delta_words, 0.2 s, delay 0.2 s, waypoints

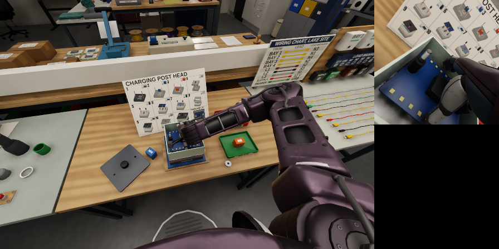R -22 543 345, 0 100 1, -28 -1 96, 81, tips 13 -28 92, 18 110 90, 3 106 93, -10 109 89, -25 104 71. Base. Head -13 52. Camera 643, 0 78 62, 100 0 0

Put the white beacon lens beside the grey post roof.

R up 16 away 1 tipaway 0t500495494i500500500m500509494r500503498l500502499 B500500500
